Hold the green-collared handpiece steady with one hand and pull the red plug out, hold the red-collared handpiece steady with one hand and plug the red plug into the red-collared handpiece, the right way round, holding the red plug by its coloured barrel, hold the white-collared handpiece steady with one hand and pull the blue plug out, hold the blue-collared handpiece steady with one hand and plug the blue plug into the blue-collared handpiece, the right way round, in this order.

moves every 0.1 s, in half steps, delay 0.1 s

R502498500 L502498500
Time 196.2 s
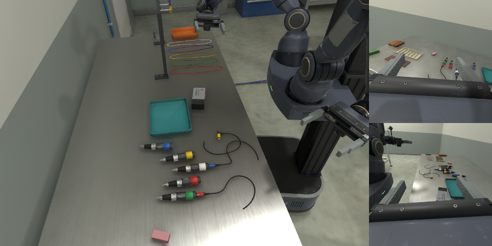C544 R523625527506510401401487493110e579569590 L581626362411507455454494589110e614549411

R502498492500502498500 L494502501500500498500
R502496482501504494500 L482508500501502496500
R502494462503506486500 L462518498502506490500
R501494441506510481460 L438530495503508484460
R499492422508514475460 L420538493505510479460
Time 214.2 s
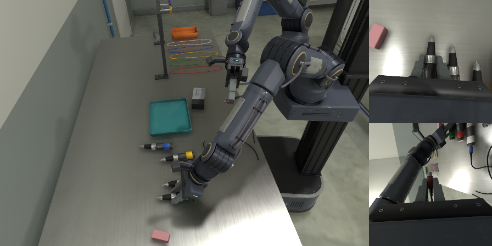C544 R529628405481539410504592539011e571568521 L481683354443582497495500600025e560586399

hold
hold
hold
hold
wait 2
L503490503
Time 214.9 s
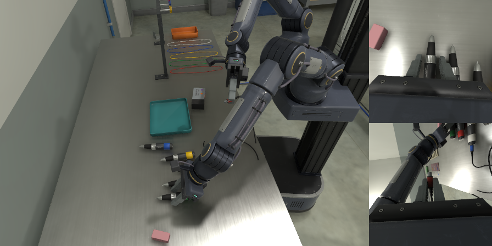C544 R530628405482538409505592538011e571568521 L481683354443582497495500600037e560586399

L506480501
L510464502
L513452505
L517452518501498504500
L520462531501494506500
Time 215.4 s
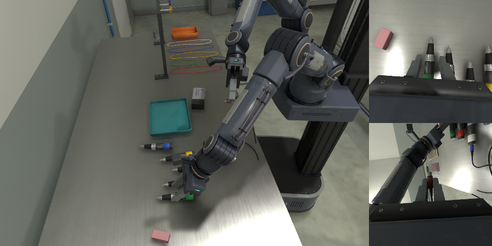C544 R530628405482538409505592538011e571568521 L483675355442582497495500600037e562581401

L523476544498492508500
L521490554498492510500
L515500544500492508500
L512502529501494506500
L507500516
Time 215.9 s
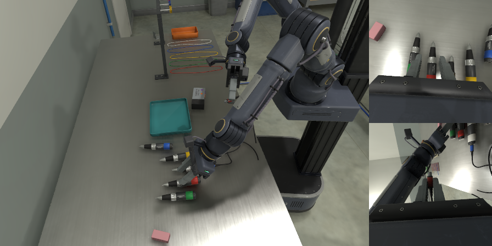C544 R530628405482538409505592538011e571568521 L487671366437577492487500599037e571571403

hold
hold
hold
L502510502
L498522502
L494534501
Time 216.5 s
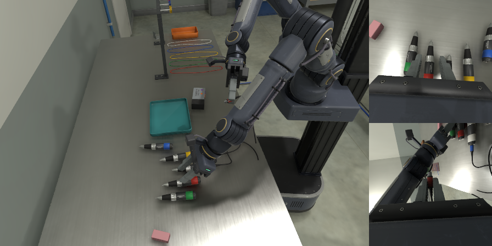C544 R530628405482538409505592538011e571568521 L487672367436576492487500599037e572571401

L492540500
L494536499
L498522502
L500512502
L500506502
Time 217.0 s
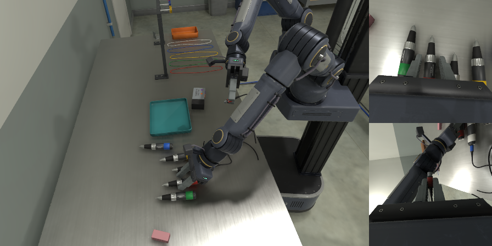C544 R530628405482538409505592538011e571568521 L485682367436577492487500599037e569578396

hold
hold
L504496501500500500463
hold
L502498502
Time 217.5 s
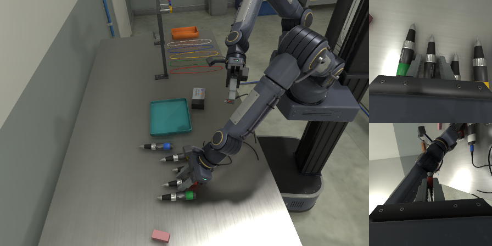C544 R530628405482538409505592538011e571568521 L485683367436577492487500599037e569579396

hold
hold
hold
hold
L504488501
L508478502
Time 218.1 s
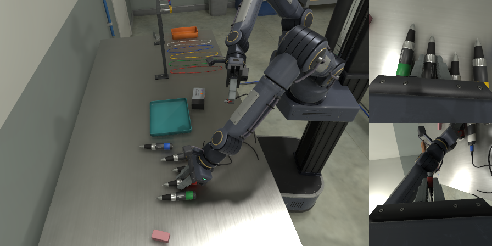C544 R530628405482538409505592538011e571568521 L485683367436577492487500599025e569579396

L511462505
L515450507504500501500
L513442513512498501500
L514442519518496502500
L515448526526494504500
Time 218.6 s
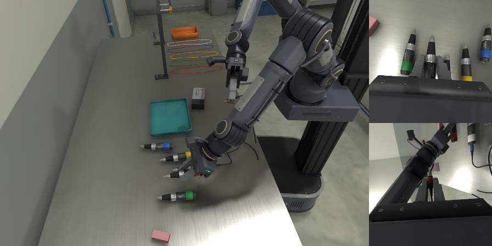C544 R530628405482538409505592538011e571568521 L488671369436577496486494599025e572571401

L514450530532494503500
L513452534534494503500
L513452534536494504500
L514452532536494504500
L512454531536494504500
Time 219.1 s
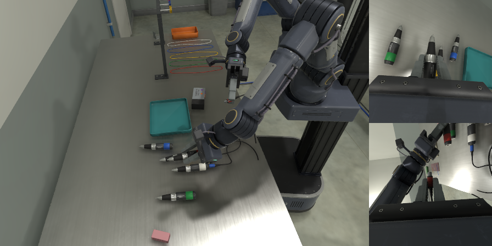C544 R530628405482538409505592538011e571568521 L491658377433573515480463591025e578564405

L511454533536492504500
L513458534536492504500
L513460534536494504500
L514464532534494503500
L512464531536494504500
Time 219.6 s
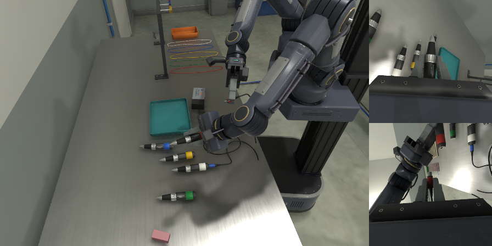C544 R530628405482538409505592538011e571568521 L494647386429562534476434571025e583561405

L512464531536494504500
L514464530534494503500
L514462532534494503500
L514464532534494503500
L516468528532494505500
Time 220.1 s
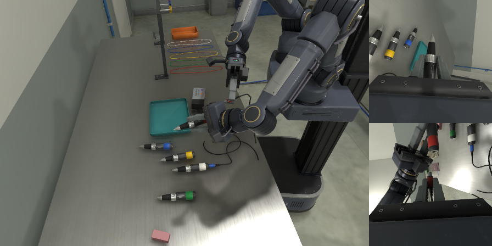C544 R530628405482538409505592538011e571568521 L497638394425546547475414544025e587559404

L521472525526494504500
L526476522518496502500
L525484516
L520490511504500501500
L511496505
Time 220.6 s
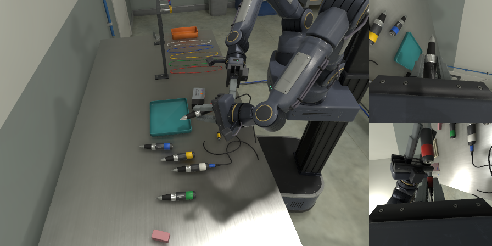C544 R530628405482538409505592538011e571568521 L502632399422535551475407527025e592557405

hold
hold
hold
R496500499498500500500
R491500496
R489502495498502500500
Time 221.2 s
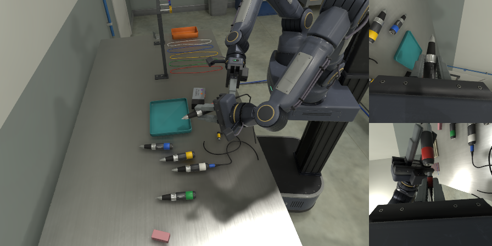C544 R529628405482538409505593537011e570569521 L503632399422535552475407526025e592557405

R489500495498502502500
R488500497
R492500498
R496500499
R496500501
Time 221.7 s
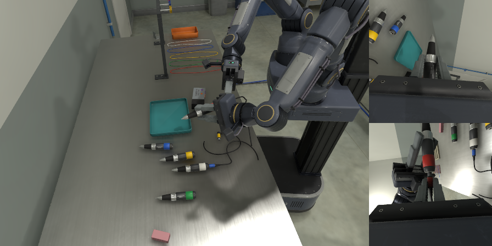C544 R526629403481536409505593536011e569571519 L503632399422535552476407526025e592557405

hold
hold
hold
hold
R496500499
R490500498
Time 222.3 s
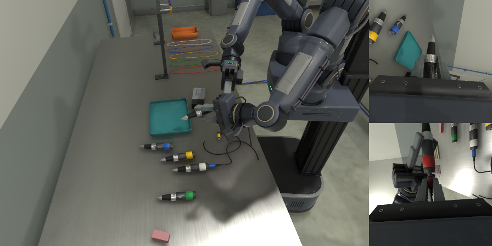C544 R525629403481536409505593536011e569571519 L503632399422535552476407526025e592557405

R486502499500500502500
R482502498
R480502500
R480502500500504502500
hold
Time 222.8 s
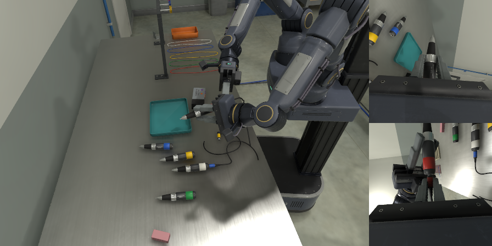C544 R523629402483536408504593536011e569572517 L502632399421535551476407526025e592557405

R489502504
R495502505
R501500506502504500500
R507498508
R510498508500502498500
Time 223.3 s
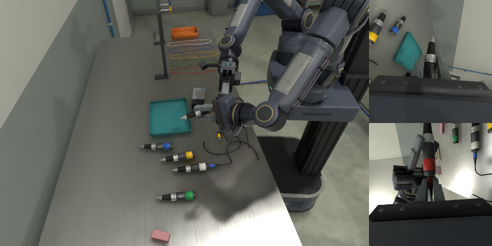C544 R523629402482536409504593536011e569572517 L502632399422535551476407526025e592557405

hold
hold
R505498503 L502496500
hold
R505498503500500500515
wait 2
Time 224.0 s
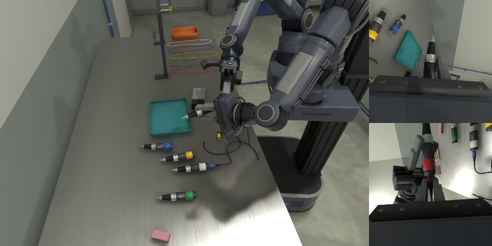C544 R524629403481536409505593536011e569572518 L503632399422535552475407526025e592557406

hold
hold
R503498503
hold
R502496509
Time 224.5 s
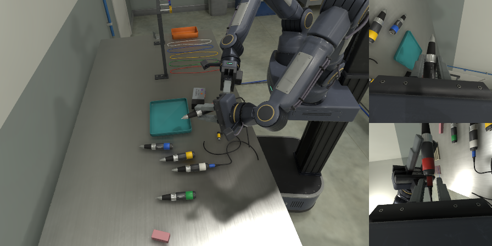C544 R525629403481536409505593536026e569572518 L503632399422535552475407526025e592557406

R503492515
R504488528
R506484538 L502498500498500500500
R505482544 L503500495494502499500
R505482544 L503502488488502499500
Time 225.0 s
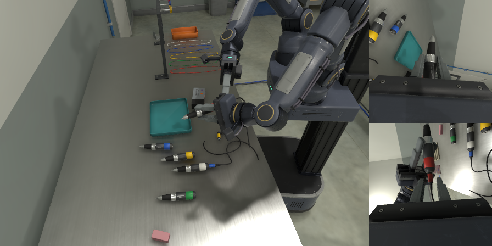C544 R525626410481536409505593536026e569569523 L503632399422536552475407527025e592557406

R502486535 L503506476478504499500
R503490525 L501510466470506497500
R503494513 L501512459466506497500
L501512459464506496500
L503512460462508496500
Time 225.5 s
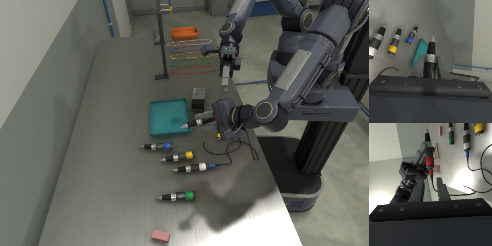C544 R525624416481536409505593536026e571565530 L503635390426550545475418551025e592557406

L503512458464508496500
L501512457464506496500
L499514459464506496500
L496522464464506496500
L488534469464506498500
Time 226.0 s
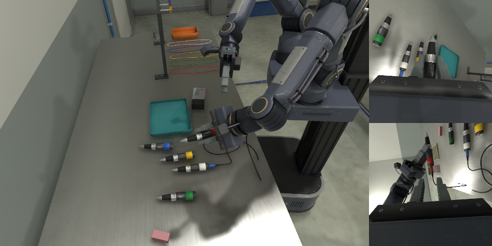C544 R525624416481536409505593536026e571565530 L502640378431566529477441578025e590557406

L479550475462508498500
L472564479464508496500
L469570483464506496500
L469568483464506496500
L469568483462506496500
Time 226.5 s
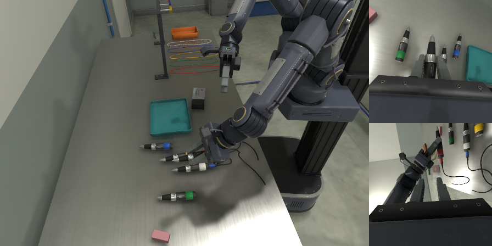C544 R525624416481536409505593536026e571565530 L495657371434575509482473595025e582562405

L469568483464506498500
L472566488472506498500
L479564491480504498500
L485554495488500499500
L490544498496500501500
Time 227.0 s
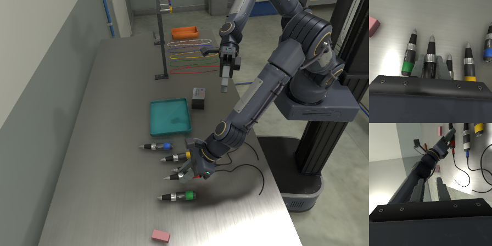C544 R525624416481536409505593536026e571565530 L487676368437577493487499599025e571572400

L496530501
L500518502
L500508502
L500504502500500500513
hold
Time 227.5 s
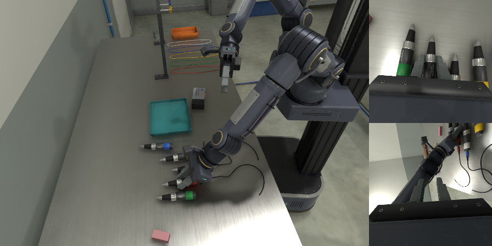C544 R525624416481536409505593536026e571565530 L485683367436577492487500599025e569579396

hold
hold
hold
hold
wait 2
R501496515503498505500 L506490501
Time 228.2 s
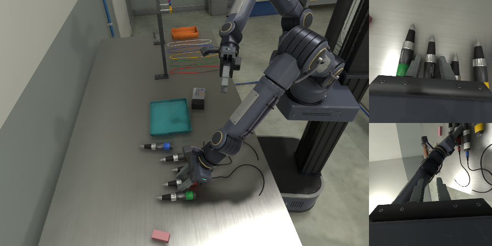C544 R525624416481536409505593536026e571565530 L485683367436577492487500599038e569579396

R499494531508498510500 L508478502
R497488553513498515500 L511462505
R494484572518496520500 L515452507
R494482585521494525500 L520454521500500498500
R490482590523494527500 L526462532499502494500
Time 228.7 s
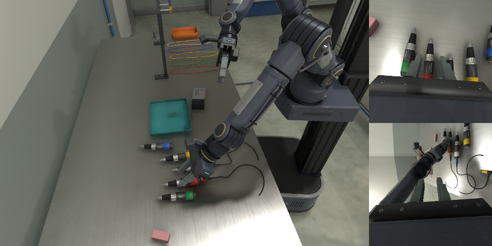C544 R523621429478544413491588547026e577559534 L487675368436577492487500599038e571573399

R491482586523494526500 L530478548500504492500
R491484580522494523500 L530492558502504490500
R495488558517496518500 L524500548502504490500
R496492536510498512500 L515502532
R500496516505498505500 L509502516
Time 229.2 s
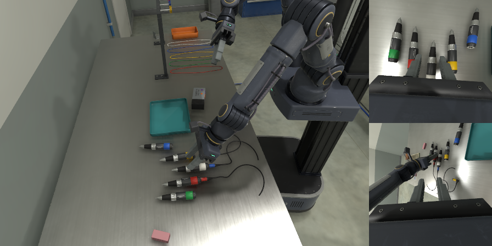C544 R521617449472554421472574560026e589550542 L494671380442581495490500600038e573564408

L505500505500500498500
hold
hold
hold
hold
L500508500
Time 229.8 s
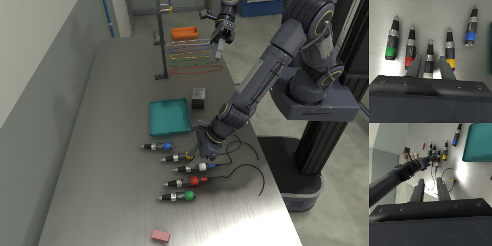C544 R521617450472555421470573561026e590550543 L495672382443582495490500600038e573564410

L498520500
L496534501498500502500
L496540501498502502500
L496534499
L498522502
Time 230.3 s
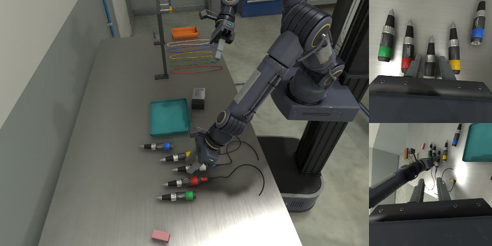C544 R521617450472555421470573561026e590550543 L493680381443582495491500600038e571569404

L499512504
L500506502
hold
hold
L502498500500500500462
hold
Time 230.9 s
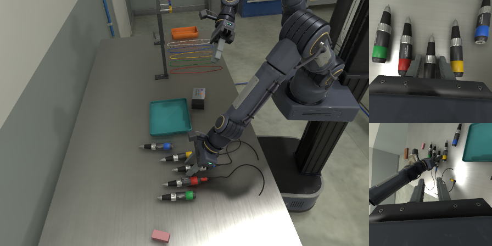C544 R521617450472555421470573561026e590550543 L492683381443582495491500600038e570572402

hold
hold
hold
hold
L503496503
L505490503
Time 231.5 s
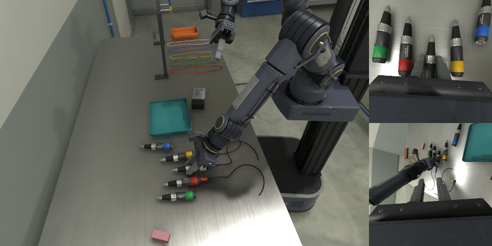C544 R521617450472555421470573561026e590550543 L492683381443582495491500600025e570572402

L506478501
L510462502
L513446505502498500500
L518432510506496501500
L522420513509496504500e539454529
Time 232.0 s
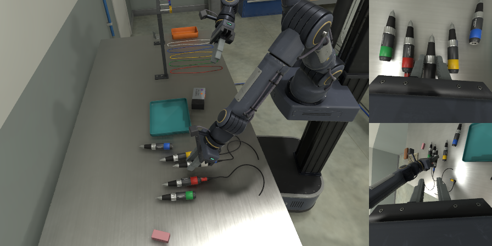C544 R521617450472555421470573561026e590550543 L494676382443582495490500600025e573566406

L525412518515494505500e549452527
L526410520520490504500e553456528
L528404522521488505500e561458528
L527406524521490507500e564464524
L523416536523490507500
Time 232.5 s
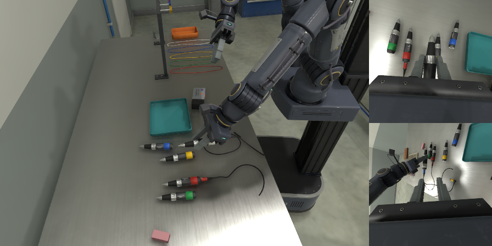C544 R521617450472555421470573561026e590549543 L501652386439579502483484597025e587553415

L516426549525488508500
R500502498 L502446566525488508500
R500506492 L492462582525488508500
R500514482 L485470595527486508500
R501520476 L485476597527486508500
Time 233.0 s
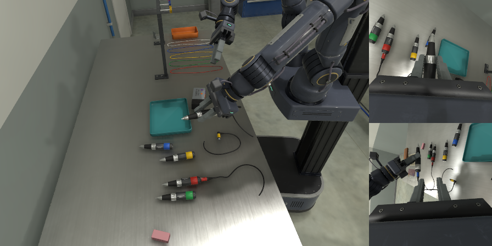C544 R520618449471555421470573561026e589550542 L503635401433573513474461588025e602547419

R500522473 L486478591525488508500
R498522473 L488480581521490507500
R500514480 L493486560517494506500
R503508488 L496490538511496505500
R503504497 L500494516
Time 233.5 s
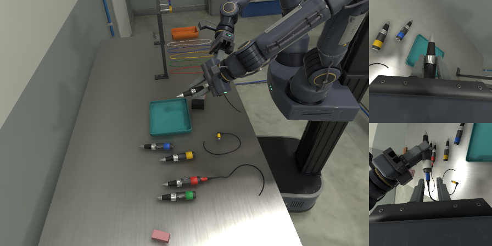C544 R520624442472555421470573561026e585553537 L499630424427565520469442575025e605546420

L503496507
R502498502
hold
hold
hold
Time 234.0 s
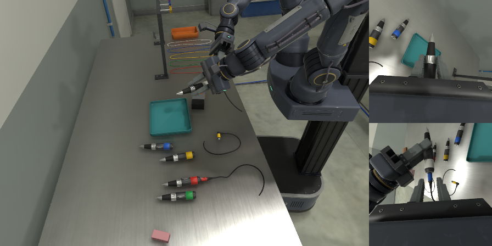C544 R519624441472555421470573561026e584553536 L498630426426564521468440573025e605546420

hold
hold
hold
hold
hold
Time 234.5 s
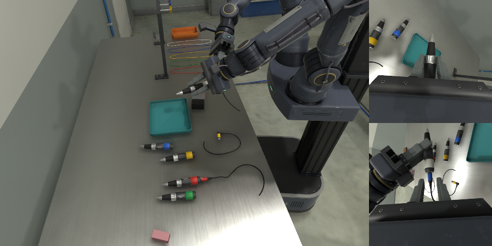C544 R519624441472555421470573561026e584553536 L498630425426564521468440573025e605546420

hold
hold
hold
hold
hold
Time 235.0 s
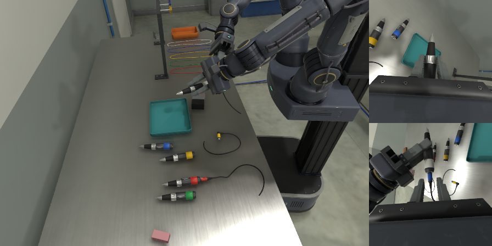C544 R519624441472555421470573561026e584553536 L498630425426564521468440573025e605546420

hold
hold
hold
hold
hold
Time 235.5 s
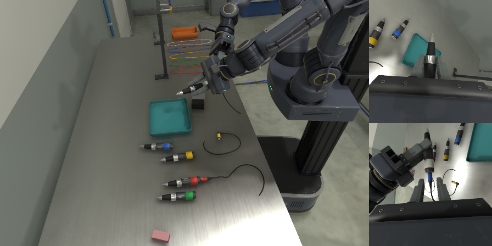C544 R519624441472555421470573561026e584553536 L498630425426564521468440573025e605546420

R501502494
R501508486
R499514477
R498520473
R499518475
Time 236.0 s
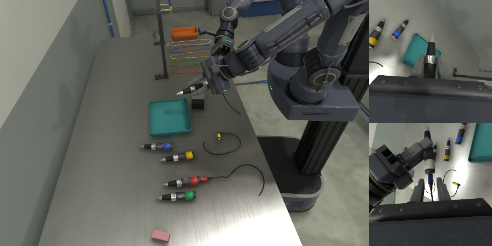C544 R519627437472555421470573562026e582555534 L498630425426564521468440573025e605546420

R500514482
R503508488
R503504497
hold
R502498502
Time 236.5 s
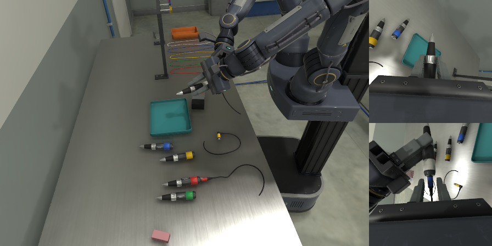C544 R519630433472555421470573561026e579558530 L498630425426564521468440573025e605546420

R502498500498500500474
hold
R502498502
hold
hold
hold
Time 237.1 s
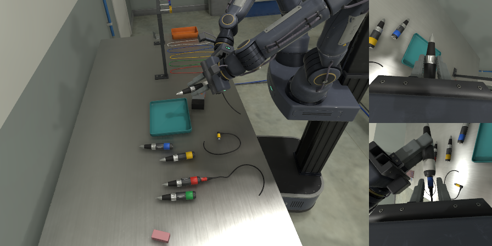C544 R518630433472554421471574561025e579558531 L498630425426564521468440573025e605546420

hold
hold
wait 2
R507498504
R511498506502500498500
R515498507
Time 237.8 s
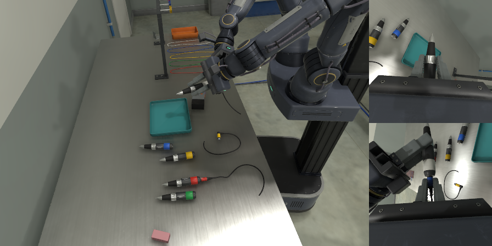C544 R519630433471554421471574561011e579558531 L498630426426564521468440573025e605546420

R519498508500498498500
R524498511
R528498512500498498500
R526498514
R524498511
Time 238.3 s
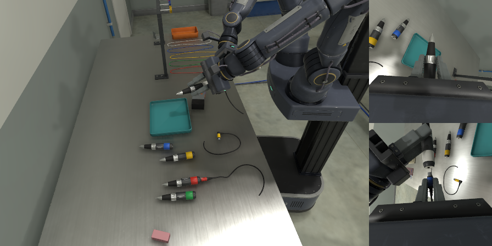C544 R523630435473555421471573562011e581556533 L498630425426564521468440573025e605546420

R517500508
hold
hold
hold
hold
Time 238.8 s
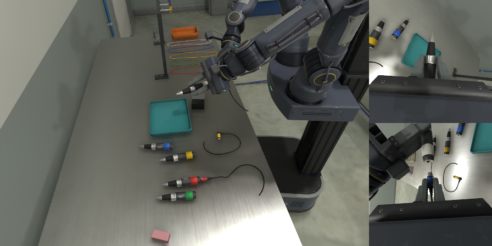C544 R526630436473556421471573562011e582555535 L498630425426564521468440573025e605546420

hold
hold
hold
hold
hold
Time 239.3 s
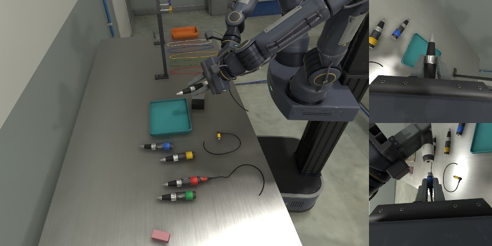C544 R526630436473556421471573562011e582555535 L498630425426564521468440573025e605546420

hold
hold
hold
hold
L493498496
